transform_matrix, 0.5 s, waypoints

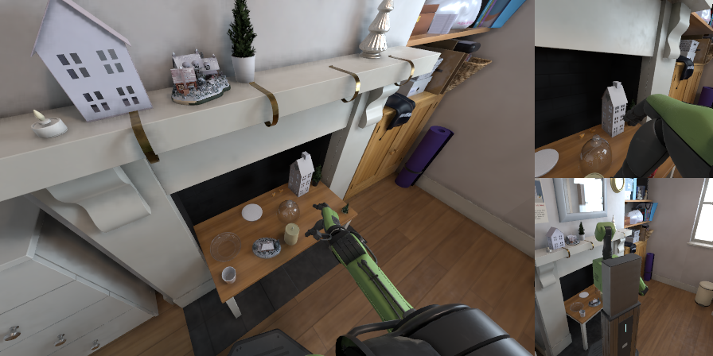R 477 -286 295, 49 28 -83, 75 -61 24, 96, tips 15 -12 123, 23 106 124, 7 107 125, -10 40 66. Base. Head -14 45. Camera 129 -20 921, 69 -17 -70, -25 -97 0
matrix: 0.436 0.754 0.491 0.477 0.742 -0.610 0.278 -0.286 0.509 0.243 -0.825 0.295; gripper: 0.096; thumb: 0.015 -0.012 0.123; index: 0.023 0.106 0.124; middle: 0.007 0.107 0.125; ring: -0.010 0.040 0.066
base: 0.000 0.000 0.000
head: -0.249 0.781

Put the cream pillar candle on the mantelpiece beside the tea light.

matrix: 0.437 0.752 0.494 0.477 0.742 -0.612 0.275 -0.287 0.509 0.246 -0.825 0.248; index: 0.024 0.106 0.125; ring: -0.010 0.040 0.067
head: -0.248 0.779
